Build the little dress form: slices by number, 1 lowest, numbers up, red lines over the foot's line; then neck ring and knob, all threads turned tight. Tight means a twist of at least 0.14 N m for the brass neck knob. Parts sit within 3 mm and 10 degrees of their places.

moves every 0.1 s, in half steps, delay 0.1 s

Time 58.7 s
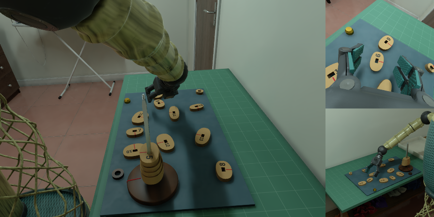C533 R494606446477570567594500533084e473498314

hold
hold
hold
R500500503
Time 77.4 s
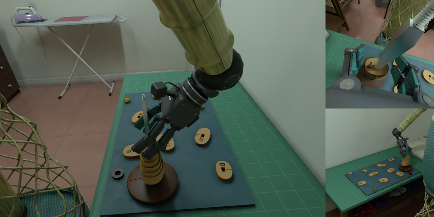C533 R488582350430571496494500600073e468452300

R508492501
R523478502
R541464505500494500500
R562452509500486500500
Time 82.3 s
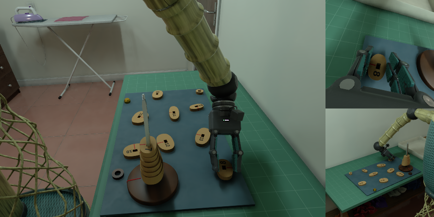C533 R540611355496570429400500506042e478481350

R506402501502436499500
R504404502500430500500
R504412502500430500500
R503418500501430502500
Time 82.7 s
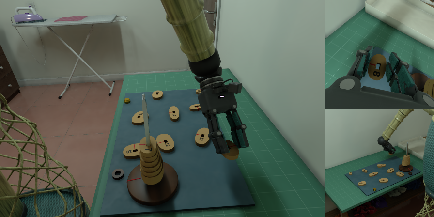C533 R541591356527570434407501463042e475453346

R500420500501428502500
R496422501500426500500
R491426502500426500500
R488430502500428500500
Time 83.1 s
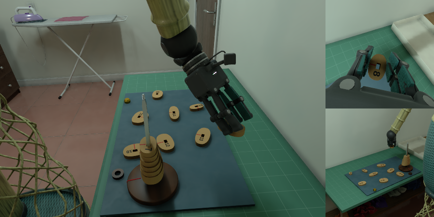C533 R541574356558570459441500419042e467428338

R483432501500428500500
R477434501501426502500e447450363
R470436499503424500500e440466342
R463438496502424499500e432482336
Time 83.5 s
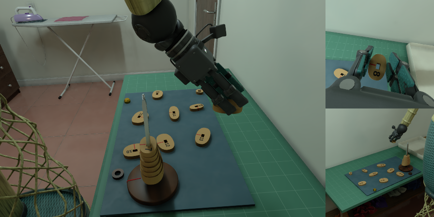C533 R537558356570571495493499400042e456413316

R458444496502426499500e427498335
R451450497503426500500e421516337
R444454494503424500500e419534341
R436460491503424500500
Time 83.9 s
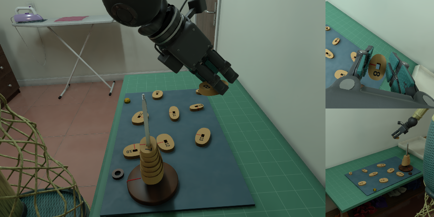C533 R526546356562571534548500413042e440411282

R429468489503424500500
R423476488502424499500
R417482488500426500500
R412486487501428502500
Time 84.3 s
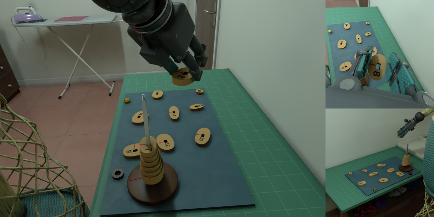C533 R509539354533571563589500454042e424423253

R417490488501436502500
R433496488501450502500
R458498493501468502500
R486500499
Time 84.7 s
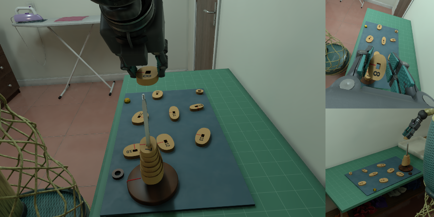C533 R491537351501571571600500500042e415434241

hold
hold
R501500502500500500500
R500514500
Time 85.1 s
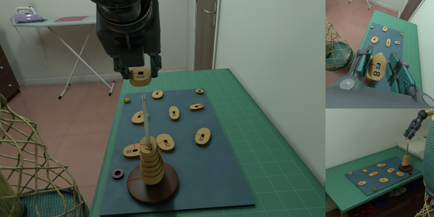C533 R489537351496571571600500505042e415436240

R501538502502500499500
R501552502
R500554500
R500552500
